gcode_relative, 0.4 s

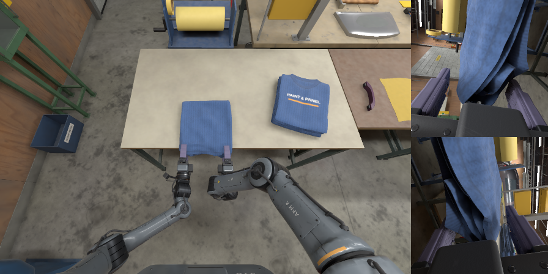R 451 -107 -4, 99 0 -14, 14 0 99, 76. L 454 109 1, 99 0 -14, -14 0 -99, 84. Base. Head 0 69. Camera 216 0 815, 36 0 -93, 0 -100 0

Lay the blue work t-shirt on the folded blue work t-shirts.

T1 G91 G1 X-0.1 Y0.4 Z4.5 A0.1 B0.1 C-0.2 S45.4
T2 G91 G1 X-0.4 Y-0.3 Z2.4 A0.1 B-0.1 C0.1 S45.9
